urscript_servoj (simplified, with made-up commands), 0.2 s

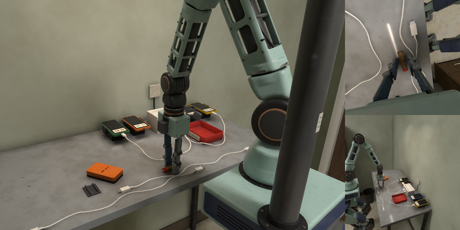R joints -22 21 -17 137 16 23 87, 356 35 823, 1 0 -100, -100 9 -1, 31. Torso joints 312. Base. Camera -269 574 1316, 71 -61 -36, -64 -77 3
servoj([-0.3830, 0.3737, -0.2995, 2.3850, 0.2722, 0.4028, 1.5099])
rq_move(198)
set_torso([0.312])
set_base([0.000, 0.000, 0.0000])

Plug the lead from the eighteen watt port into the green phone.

rq_move(232)
set_base([0.000, 0.000, -0.0001])
